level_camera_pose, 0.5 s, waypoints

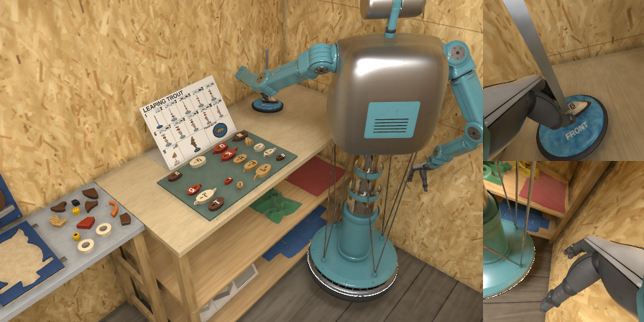R 795 1313 1479, -5 96 -28, -30 25 92, 96, tips 15 -12 123, 21 106 124, 4 106 125. L 89 1041 1918, 39 91 -13, -32 0 -95, 9, tips 16 -29 125, 16 -63 126, 6 -44 67. Base. Camera 1950, -3 61 79, 100 5 0
R699828620495596472470525592096t500500500i500500500m500500500 L522760730539591487468500405009t500500500i500500500m500500500 B500500500

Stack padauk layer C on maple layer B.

L522760730538591487468500405018t499506499i500492500m500501504
